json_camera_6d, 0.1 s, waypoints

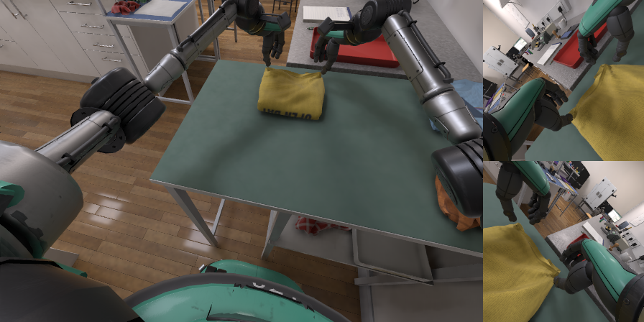R 244 -295 592, 1 41 91, -17 -90 40, 36, tips 15 22 124, 21 72 125, 4 72 125, -13 73 121, -28 75 110. L 97 -326 615, 13 44 89, -61 74 -28, 27, tips 15 -26 125, 21 -67 125, 4 -68 125, -13 -68 121, -28 -70 109. Base. Head 15 50. Camera 1298, -3 -56 -83
{"right": {"position": [0.244, -0.295, 0.592], "rotation": [-0.986, 0.157, -0.060, -0.168, -0.899, 0.405], "gripper": 0.036, "thumb": [0.015, 0.022, 0.124], "index": [0.021, 0.072, 0.125], "middle": [0.004, 0.072, 0.125], "ring": [-0.013, 0.073, 0.121], "little": [-0.028, 0.075, 0.110]}, "left": {"position": [0.097, -0.326, 0.615], "rotation": [0.780, 0.509, -0.364, -0.613, 0.738, -0.281], "gripper": 0.027, "thumb": [0.015, -0.026, 0.125], "index": [0.021, -0.067, 0.125], "middle": [0.004, -0.068, 0.125], "ring": [-0.013, -0.068, 0.121], "little": [-0.028, -0.070, 0.109]}, "base": [0.000, 0.000, 0.000], "head": [0.263, 0.872]}

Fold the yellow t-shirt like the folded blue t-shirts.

{"right": {"position": [0.246, -0.242, 0.501], "rotation": [-0.992, 0.123, -0.038, -0.128, -0.903, 0.411], "gripper": 0.056, "thumb": [0.015, 0.011, 0.124], "index": [0.021, 0.081, 0.125], "middle": [0.004, 0.081, 0.125], "ring": [-0.013, 0.083, 0.121], "little": [-0.028, 0.085, 0.109]}, "left": {"position": [0.032, -0.307, 0.550], "rotation": [0.772, 0.516, -0.372, -0.627, 0.715, -0.309], "gripper": 0.027, "thumb": [0.015, -0.025, 0.125], "index": [0.021, -0.067, 0.125], "middle": [0.004, -0.068, 0.125], "ring": [-0.013, -0.067, 0.121], "little": [-0.027, -0.069, 0.109]}, "base": [0.000, 0.000, 0.000], "head": [0.256, 0.872]}
